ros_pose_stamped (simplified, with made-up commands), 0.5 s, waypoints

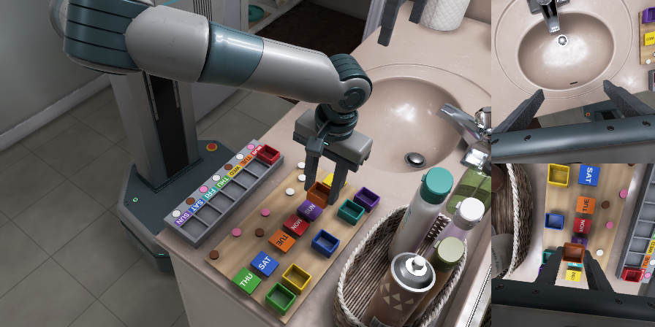R 653 -117 92, 1 0 -100, -100 -8 -1, 44. L 549 283 243, 0 0 -100, 0 -100 0, 128. Camera 899 -579 726, -47 48 -74, 71 70 0
right_pose: {position: {x: 0.6530, y: -0.1172, z: 0.0920}, orientation: {x: -0.736, y: 0.677, z: -0.006, w: 0.004}}
right_gripper: {position: 0.0438}
left_pose: {position: {x: 0.5494, y: 0.2829, z: 0.2431}, orientation: {x: 1.000, y: 0.001, z: -0.001, w: 0.000}}
left_gripper: {position: 0.1280}

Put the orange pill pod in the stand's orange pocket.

right_pose: {position: {x: 0.5122, y: -0.1156, z: 0.0917}, orientation: {x: -0.741, y: 0.671, z: -0.001, w: -0.002}}
right_gripper: {position: 0.0370}
left_pose: {position: {x: 0.5496, y: 0.2829, z: 0.2431}, orientation: {x: 1.000, y: 0.001, z: 0.000, w: -0.001}}
